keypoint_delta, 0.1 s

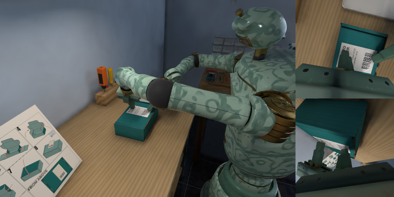R 6 491 764, -59 60 -54, 80 52 -30, 0. L -84 491 785, 7 94 33, 95 4 -32, 0. Base. Camera 576, -1 49 87, 100 1 0

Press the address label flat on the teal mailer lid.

R500503500499499500507504497 L492503503504499499496499502 B500500500
